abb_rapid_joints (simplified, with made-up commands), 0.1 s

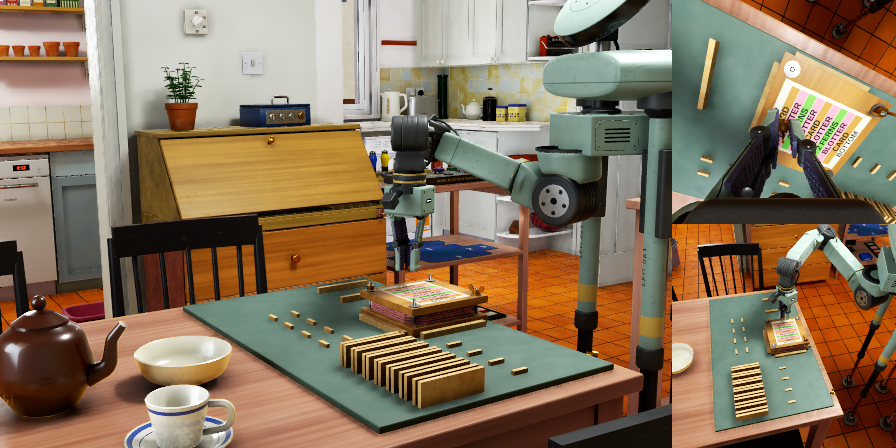R joints 51 107 -74 124 -67 93 30, 586 96 866, 1 0 -100, -72 70 0, 12. Torso joints 545. Base. Camera 946 1600 1199, -14 -98 -16, -99 15 -2
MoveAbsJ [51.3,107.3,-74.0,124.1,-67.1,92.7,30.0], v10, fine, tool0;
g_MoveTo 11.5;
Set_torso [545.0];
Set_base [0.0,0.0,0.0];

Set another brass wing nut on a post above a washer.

MoveAbsJ [51.1,104.2,-71.5,124.9,-67.8,96.6,9.0], v150, fine, tool0;
g_MoveTo 0.3;
Set_base [0.1,0.0,0.0];
